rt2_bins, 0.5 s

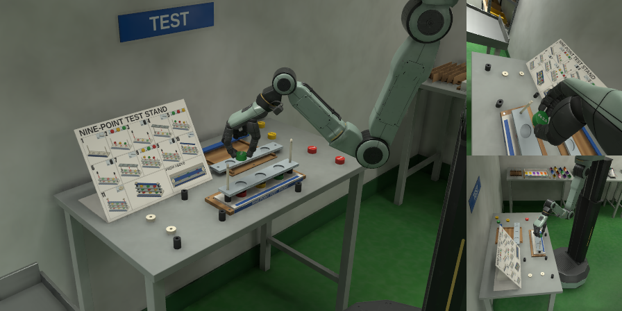R 558 146 178, 0 1 -100, 97 26 0, 28, tips 20 32 148, 30 79 150, 8 79 150, -13 51 68. Base. Camera 25 1521 863, 34 -84 -43, -93 -38 0

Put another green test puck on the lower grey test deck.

0 130 125 72 127 128 127 226 128 128 128 128 128 128 128 128 128 128 128 128 128 128 128
